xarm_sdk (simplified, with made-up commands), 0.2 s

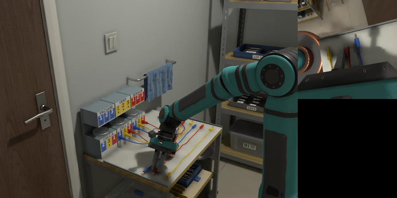R 538 118 17, -17 49 -85, 95 32 0, 16. Base. Camera -283 763 769, 74 -55 -39, -61 -79 -2
arm.set_servo_cartesian([538.4, 118.2, 16.8, -179.9, -31.5, 108.6])
arm.set_gripper_position(127)
base.move(0.0, 0.0, 0.0)

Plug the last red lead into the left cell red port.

arm.set_servo_cartesian([539.1, 118.3, 16.8, -179.9, -31.5, 108.6])
arm.set_gripper_position(3)
base.move(-0.2, 0.0, 0.0)
